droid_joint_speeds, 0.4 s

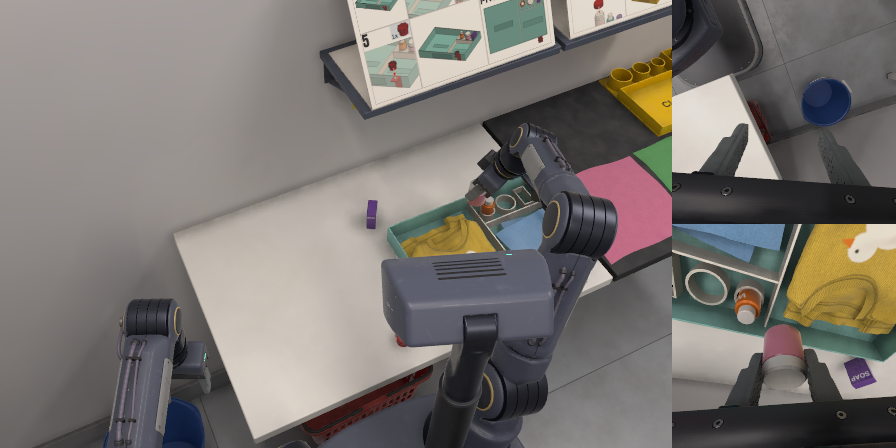R joints 6 14 -24 90 11 54 -61, 486 -411 122, 39 17 -91, -40 92 0, 39. L joints -72 -29 -51 111 -40 96 0, 293 318 172, 0 0 -100, 43 90 0, 70. Torso joints 405. Base. Camera -293 269 1274, 57 -24 -79, -42 -91 -2

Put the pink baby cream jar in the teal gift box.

[0.45, 0.22, 0.03, -0.47, 0.27, 0.41, -0.67, 1.00, 0.00, 0.00, 0.00, 0.00, 0.00, 0.00, 0.00, 0.36, 0.000, 0.000, 0.000, 0.000]
